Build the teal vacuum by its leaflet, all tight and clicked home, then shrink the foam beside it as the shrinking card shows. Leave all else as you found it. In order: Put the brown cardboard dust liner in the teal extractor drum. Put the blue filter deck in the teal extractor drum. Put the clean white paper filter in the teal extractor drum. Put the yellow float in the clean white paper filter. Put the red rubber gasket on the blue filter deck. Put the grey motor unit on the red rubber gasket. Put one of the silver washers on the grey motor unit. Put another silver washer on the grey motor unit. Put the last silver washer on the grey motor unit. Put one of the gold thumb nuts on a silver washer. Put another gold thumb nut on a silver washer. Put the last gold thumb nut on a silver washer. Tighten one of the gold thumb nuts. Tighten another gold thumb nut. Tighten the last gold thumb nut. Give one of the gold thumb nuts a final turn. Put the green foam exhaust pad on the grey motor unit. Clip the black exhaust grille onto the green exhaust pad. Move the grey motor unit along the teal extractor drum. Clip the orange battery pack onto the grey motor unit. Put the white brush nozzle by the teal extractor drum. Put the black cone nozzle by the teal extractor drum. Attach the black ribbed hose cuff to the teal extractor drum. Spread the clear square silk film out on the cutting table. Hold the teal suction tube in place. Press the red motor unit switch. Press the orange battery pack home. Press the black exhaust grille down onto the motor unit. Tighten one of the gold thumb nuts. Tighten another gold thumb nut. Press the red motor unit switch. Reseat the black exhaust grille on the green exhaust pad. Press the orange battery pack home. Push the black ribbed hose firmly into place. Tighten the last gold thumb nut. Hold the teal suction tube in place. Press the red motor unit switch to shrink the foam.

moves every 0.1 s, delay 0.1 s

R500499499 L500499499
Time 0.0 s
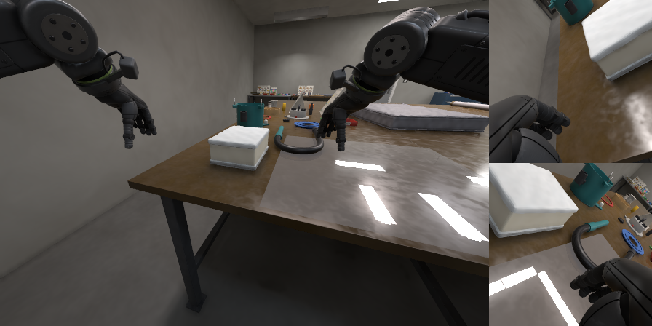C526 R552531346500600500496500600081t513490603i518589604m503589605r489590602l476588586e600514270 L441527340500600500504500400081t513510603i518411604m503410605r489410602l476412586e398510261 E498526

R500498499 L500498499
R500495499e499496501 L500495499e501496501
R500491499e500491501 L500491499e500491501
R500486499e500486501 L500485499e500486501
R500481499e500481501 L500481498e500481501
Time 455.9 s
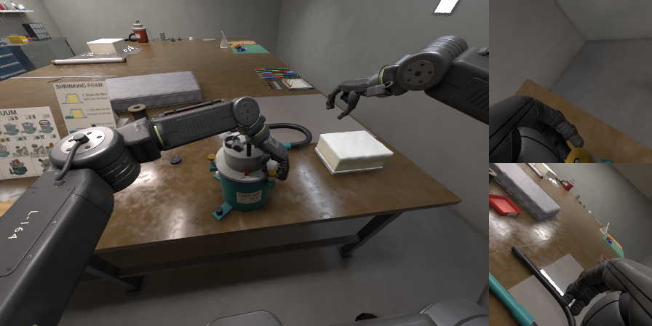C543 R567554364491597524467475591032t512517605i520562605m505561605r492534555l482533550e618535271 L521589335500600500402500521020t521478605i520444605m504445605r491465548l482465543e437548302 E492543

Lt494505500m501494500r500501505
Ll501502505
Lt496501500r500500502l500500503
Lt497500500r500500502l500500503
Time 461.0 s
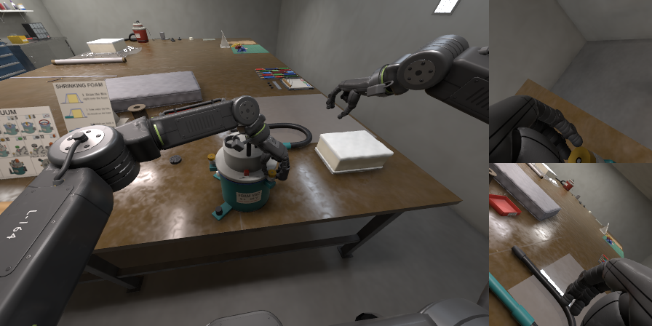C543 R567554364491597524467475591032t512517605i520562605m505561605r492534555l482533550e618535271 L521588335500600500402500521027t519481605i520440606m504442605r491465548l481465544e437547301 E492543

Lt496501500m501498500r500501504l500501502
Lm501499500r500500503l501502503
Lt499499500r500500502l501501502
hold
Lr500500502l500500501
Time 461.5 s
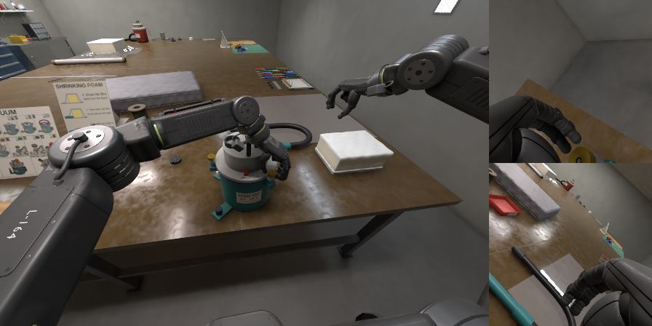C543 R567554364491597524467475591032t512517605i520562605m505561605r492534555l482533550e618535271 L521588335500600500402500521032t513483605i520438606m505439605r491466554l482468549e437547301 E492543

L499496499l500500501
L499491498
L499483498r500501501
L499474498
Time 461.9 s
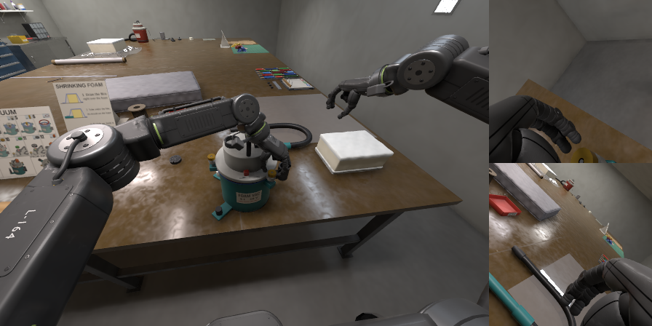C543 R567554364491597524467475591032t512517605i520562605m505561605r492534555l482533550e618535271 L521587335500600500402500521032t513483605i520438606m505439605r491466555l482468550e437547301 E492543

L499474499
L499483498
hold
hold
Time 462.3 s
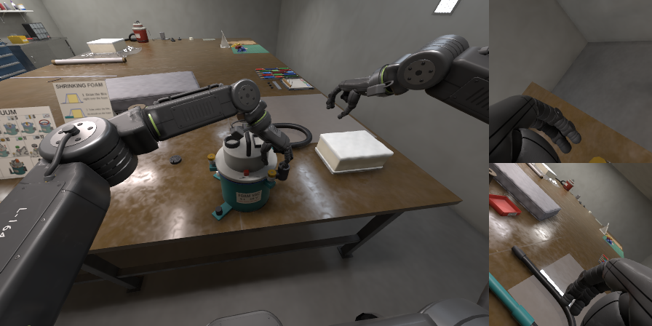C543 R567554364491597524467475591032t512517605i520562605m505561605r492534555l482533550e618535271 L521580335500600500402500521032t513483605i520438606m505439605r491467556l482468550e437543301 E492543

L499499499
hold
L498495499t500502500i500498500m500497500
L494475498501498500500t500508500i500493500m500492500e497485497
L485454498501495500500t500513500i500488500m500487500e491473494
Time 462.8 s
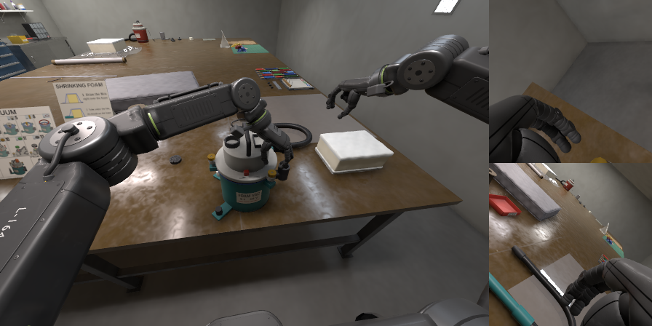C543 R567554364491597524467475591032t512517605i520562605m505561605r492534555l482533550e618535271 L521579335500600500402500521034t513484605i520437606m505437605r491467556l482468550e437543301 E492543

L466448496500488500500e472468489
L447455495500481500500e451472482
L433465494500476500500e438477475
L427473495500473500500e435483469
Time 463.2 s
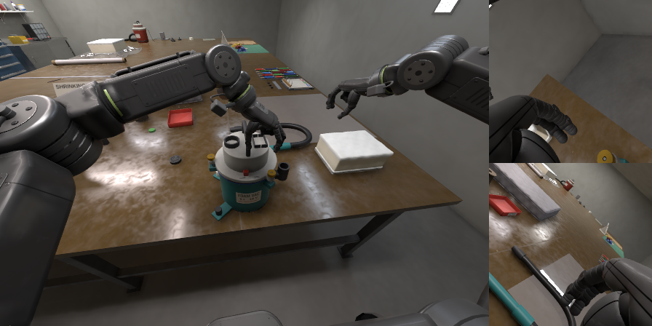C543 R567554364491597524467475591032t512517605i520562605m505561605r492534555l482533550e618535271 L508563334500600501400500505057t513495605i520426606m505426605r491467556l482468550e428534297 E492543

L426488495499472500500e436491465
L426503495499472500500e438499462
L427517494499473500500e441507460
L427524494499473500500e445511457
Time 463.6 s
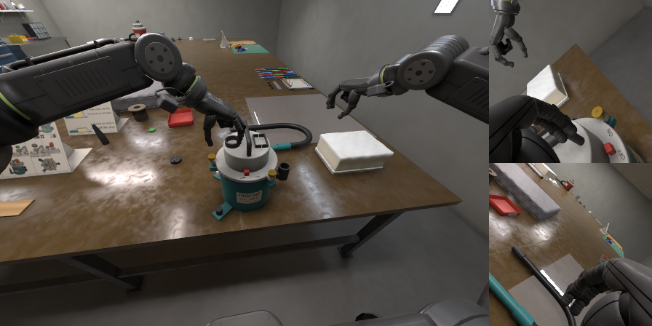C543 R567554364491597524467475591032t512517605i520562605m505561605r492534555l482533550e619535271 L484560333500600501404500473058t513496605i520426606m505426605r491467556l482468550e406529286 E492543

L427527494500473500500e451513456
L427528495500473500500e456514454
L428528494500474500500
L428529494499474501500
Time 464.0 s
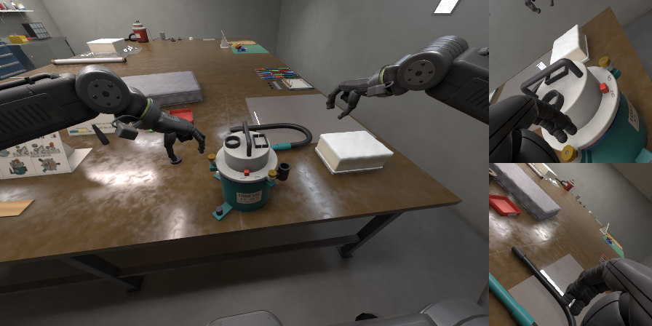C543 R567554364491597524466475591032t512517605i520562605m505561605r492534555l482533550e619535271 L459569332501600501418501443058t513496605i520426606m505426605r491467556l482468550e387533271 E492543

L429528495499474501500
L428528495500473501500
L428528495500473501500
L428528495500473501500e484516459
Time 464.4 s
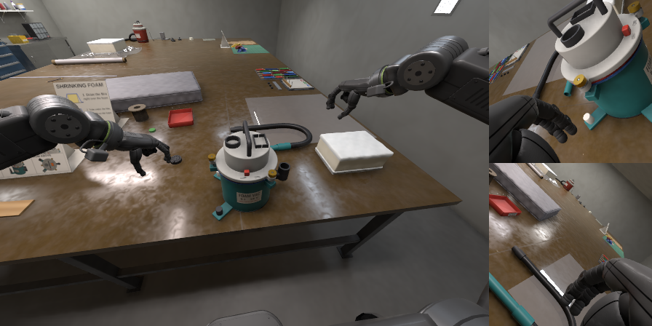C543 R567554364491597524466475591032t512517605i520562605m505561605r492534555l482533550e619535271 L435579331500600501439501421058t513496605i520426606m505426605r491467556l482468550e376541255 E492543

L429529495500473500500
L429528495500473500500
L428528495500473501500
L428528496500473501500
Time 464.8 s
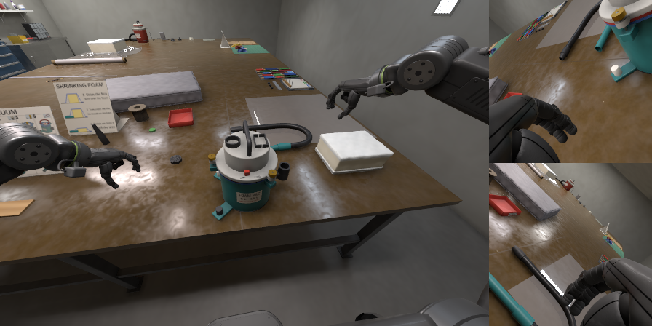C543 R567554364491597524466475591032t512517605i520562605m505561605r492534555l482533550e619535271 L410589329501600501468501405058t513496605i520426606m505426605r491467556l482468550e371547241 E492543

L428528496500473501500
L428529496500473501500
L428528495500473501500
L428528495500473501500
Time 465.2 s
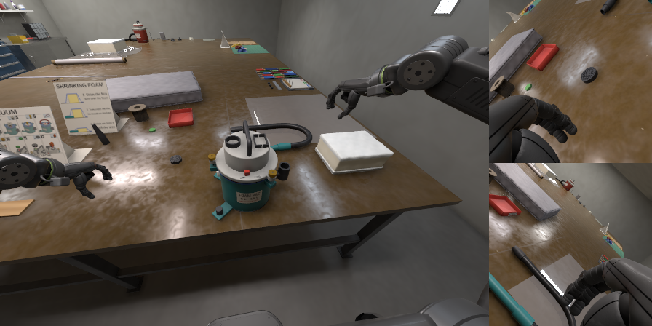C543 R567554364491597524466475591032t512517605i520562605m505561605r492534555l482533550e619535271 L386599328501600501499501400058t513496605i520426606m505426605r491467556l482468550e370551232 E492543

L428528495500473501500
L428528496500473501500
L428528496500473501500
Re499498501 L429528496500473501500e501500516
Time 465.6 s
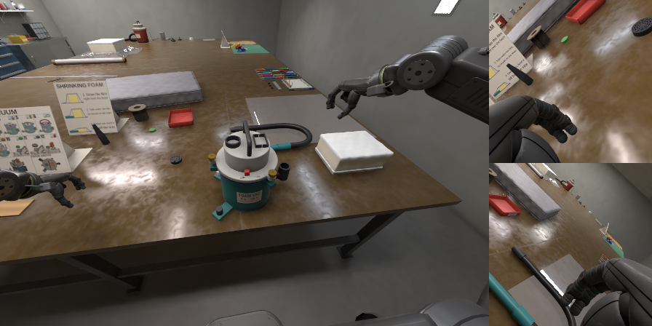C543 R567554364491597524466475591032t512517605i520562605m505561605r492534555l482533550e619535271 L361609327501600500530500405058t513496605i520426606m505426605r491467556l482468550e370553230 E492543

L429528496500472501500e502499522
L428527496500472502500
L428526496500473502500
L432525497500475502500
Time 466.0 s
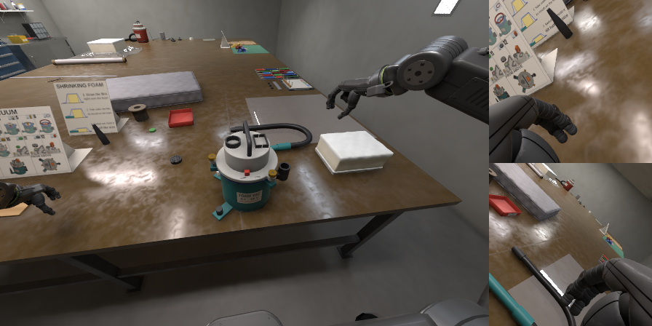C543 R567554364491597524467475591032t512517605i520562605m505561605r492534555l482533550e619535271 L336619326501600500559499420058t513496605i520426606m505426605r491467556l482468550e370554236 E492543

L453517498501482502500
L476508500501490502500
L492501500
hold
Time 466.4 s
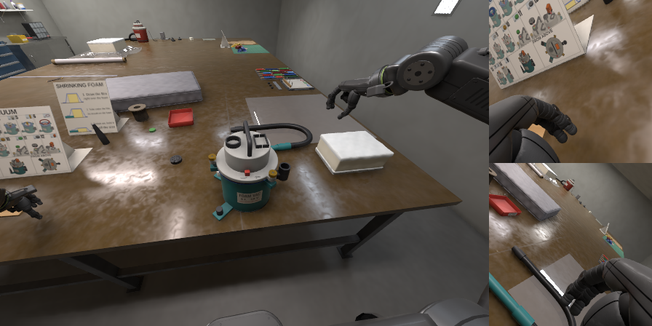C543 R567554364492597524466475591032t512517605i520562605m505561605r492534555l482533550e619535271 L321625325501600500574500433058t513496605i520426606m505426605r491467556l482468550e373557245 E492543

hold
hold
hold
L501499500
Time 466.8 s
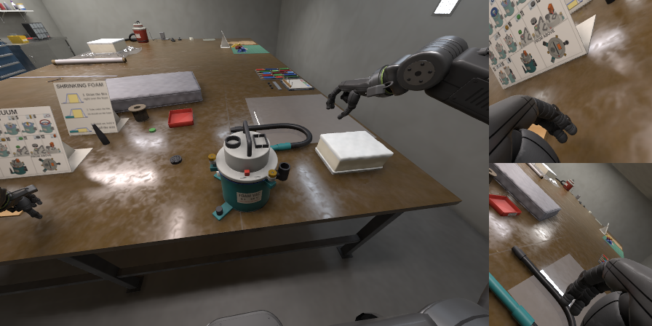C543 R567554364491597524466475591032t512517605i520562605m505561605r492534555l482533550e619535271 L321625325500600501574501433058t513496605i520426606m505426605r491467556l482468550e373557246 E492543

L502499501
hold
hold
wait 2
B502504495
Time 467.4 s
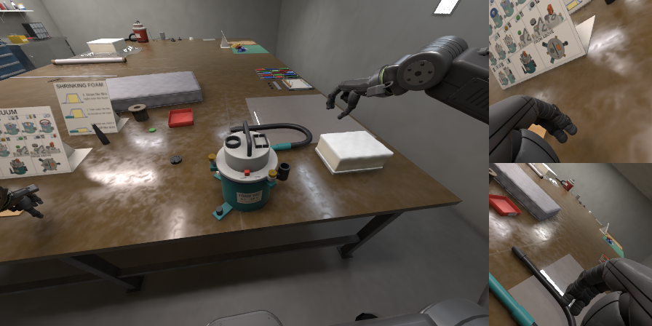C543 R567554364491597524466475591032t512517605i520562605m505561605r492534555l482533550e619535271 L321625325500600501574501433058t513496605i520426606m505426605r491467556l482468550e373557246 E492543

B506512487
B511521479
B515528471
B519535462
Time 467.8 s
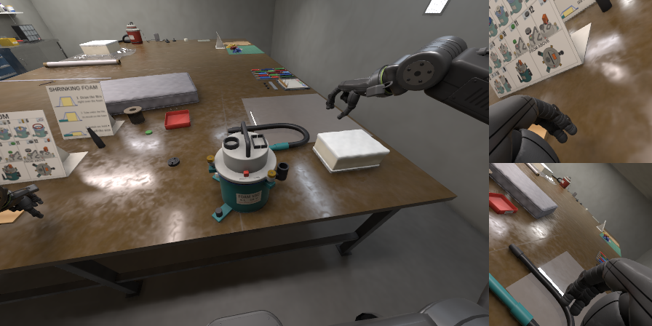C543 R567554364491597524467475591032t512517605i520562605m505561605r492534555l482533550e616535271 L321624326499600501574501433058t513496605i520426606m505426605r491467556l482468550e370557250 E492543

B523542455
B527548449
B530552444
B532555440
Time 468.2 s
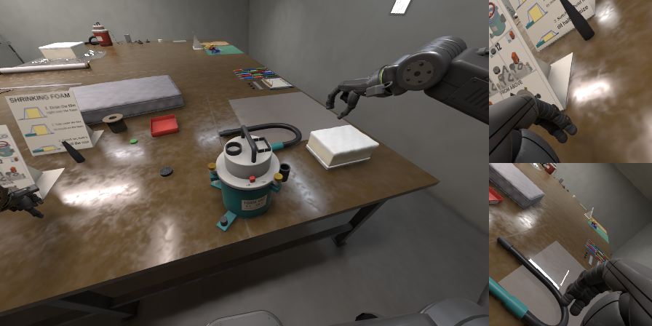C543 R567554364491597524467475591032t512517605i520562605m505561605r492534555l482533550e618535272 L321625326499600501574501433058t513496605i520426606m505426605r491467556l482468550e372557247 E492543

B533558438
B534559436
B534559436
B533558438
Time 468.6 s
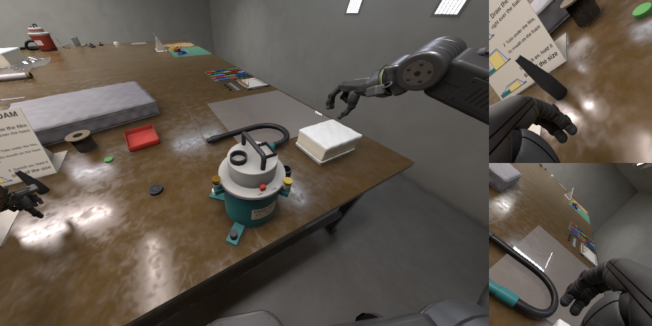C543 R567554364491597524466475591032t512517605i520562605m505561605r492534555l482533550e619535271 L321625326500600501574501433058t513496605i520426606m505426605r491467556l482468550e373557247 E492543

B532555440
B530552444
B527548449
L502498498500500500500 B523542454
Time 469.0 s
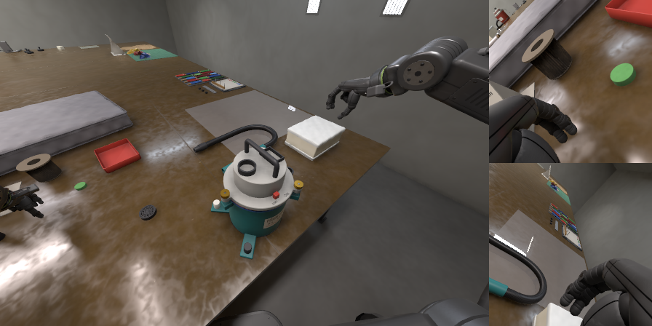C543 R567554364492597524466475591032t512517605i520562605m505561605r492534555l482533550e620535271 L322625326500600501574501433058t513496605i520426606m505426605r491467556l482468550e373557247 E492543

L502497498 B519535461
L503497498 B515529469
B511521478
B507513487
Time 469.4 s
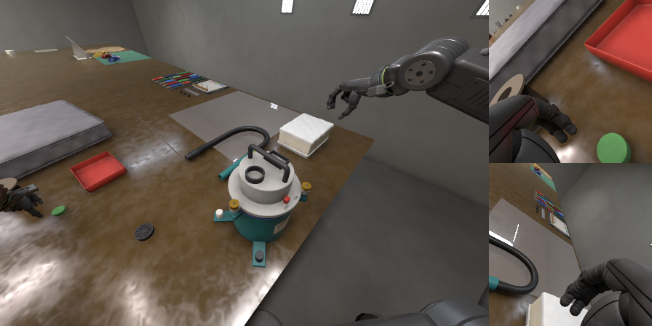C543 R568554364492597524467475591032t512517605i520562605m505561605r492534555l482533550e620535270 L322625325500600500574500433058t513496605i520426606m505426605r491467556l482468550e373557246 E492543

B503505495
hold
hold
hold
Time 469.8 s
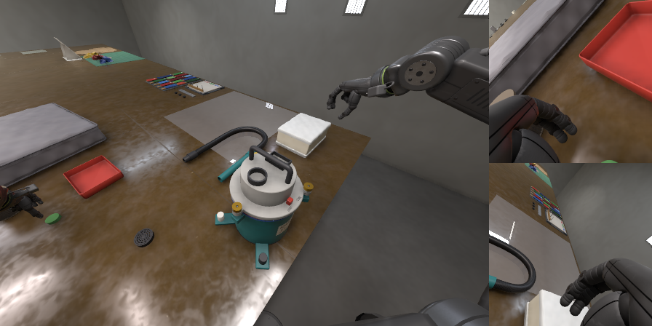C543 R568554364491597524467475591032t512517605i520562605m505561605r492534555l482533550e620535270 L322625325500600500574500433058t513496605i520426606m505426605r491467556l482468550e373557246 E492543

hold
hold
E510500
E535500
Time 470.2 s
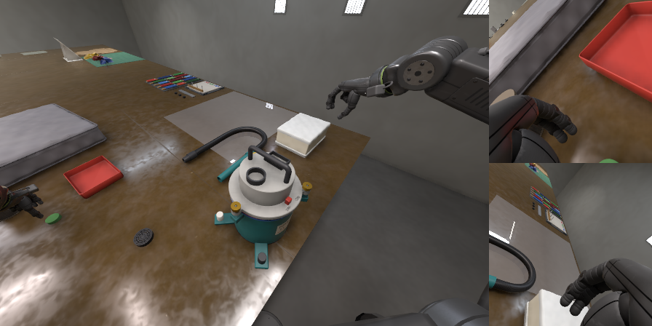C543 R567554364492597524467475591032t512517605i520562605m505561605r492534555l482533550e619535271 L322625326500600500574500433058t513496605i520426606m505426605r491467556l482468550e373557247 E492543

E568500
E598500
E615500
E616500
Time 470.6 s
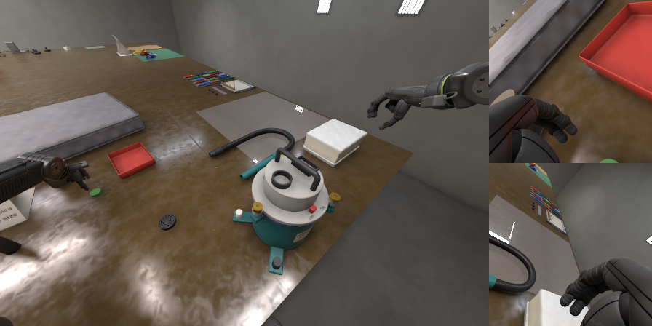C543 R597554344497597525489475596032t512517605i520562605m505561605r492534555l482533550e625535242 L349625364500600501556500417058t513496605i520426606m505426605r491467556l482468550e380557276 E505543

E598500
E566500
hold
hold
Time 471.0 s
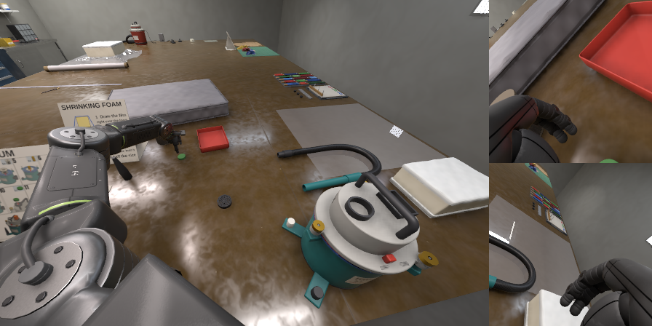C543 R637554291508597524531475592032t512517605i520562605m505561605r492534555l482533550e619535186 L422625416500600500515500401058t513496605i520426606m505426605r491467556l482468550e412557322 E531543

hold
hold
hold
hold
L502511496
